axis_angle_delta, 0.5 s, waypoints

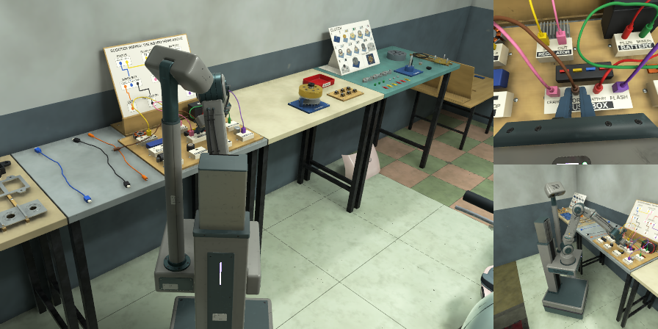R 591 129 901, 48 42 -77, 67 -74 1, 12. Base. Camera -1247 -33 1808, 86 -2 -50, 0 -100 4

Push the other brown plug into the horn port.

position: 0.0 0.0 0.1; rotation: 0.98 0.20 -0.03 0.7; gripper: 2.6
base: 0.0 0.0 0.0
